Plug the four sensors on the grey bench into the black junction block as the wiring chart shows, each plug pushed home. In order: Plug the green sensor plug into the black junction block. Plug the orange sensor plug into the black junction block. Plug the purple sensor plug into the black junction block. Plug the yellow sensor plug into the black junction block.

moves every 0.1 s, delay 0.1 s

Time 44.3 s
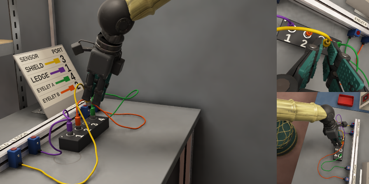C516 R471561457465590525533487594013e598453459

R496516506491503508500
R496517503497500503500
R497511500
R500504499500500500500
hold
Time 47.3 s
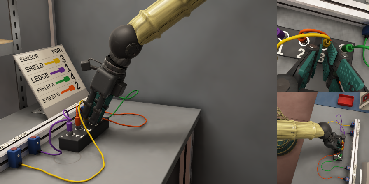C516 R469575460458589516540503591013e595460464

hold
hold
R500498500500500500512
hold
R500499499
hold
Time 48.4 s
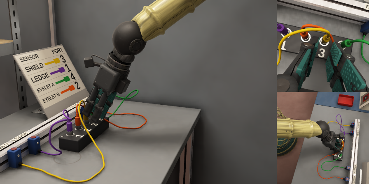C516 R475569458456588516540503591039e602455463

R527470490503500509540e535469487
R527470489504500511540e535467481
R524472490504500509533e531472482
R518478492503500506500e526480488
R513484495501500503500
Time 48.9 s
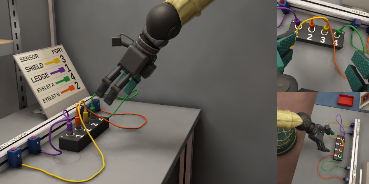C516 R487554453443579521540504592112e619440455

R508491497500500501500
hold
hold
R499500500
hold
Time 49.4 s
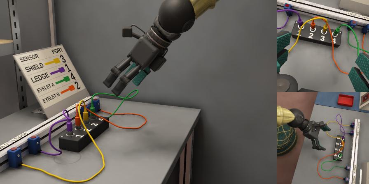C516 R490551452442578522540504592112e622439455

hold
hold
hold
hold
hold
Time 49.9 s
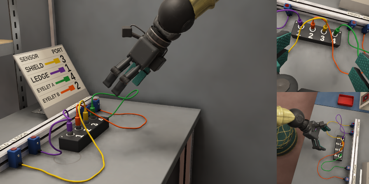C516 R490551452442578522540504592112e622439455

hold
hold
hold
hold
hold
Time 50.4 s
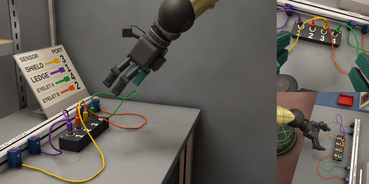C516 R490551452442578522540504592112e622439455

done
